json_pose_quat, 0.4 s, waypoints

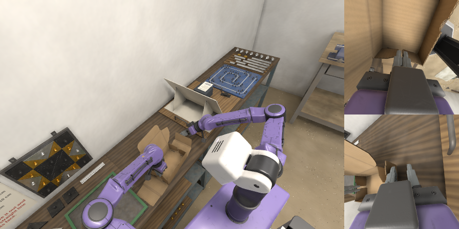R 554 -239 65, 60 48 -64, 23 -87 -43, 30. L 454 33 60, 1 -1 -100, -97 -26 0, 6. Base. Camera 27 213 976, 56 -41 -72, -66 -74 -9
{"right": {"position": [0.554, -0.239, 0.065], "rotation": [0.252, -0.906, -0.034, -0.339], "gripper": 0.030}, "left": {"position": [0.454, 0.033, 0.060], "rotation": [0.001, 0.794, -0.608, 0.004], "gripper": 0.006}, "base": [0.000, 0.000, 0.000]}

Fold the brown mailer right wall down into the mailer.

{"right": {"position": [0.545, -0.196, 0.081], "rotation": [0.278, -0.899, -0.020, -0.337], "gripper": 0.038}, "left": {"position": [0.454, 0.036, 0.046], "rotation": [-0.001, 0.794, -0.608, -0.001], "gripper": 0.010}}
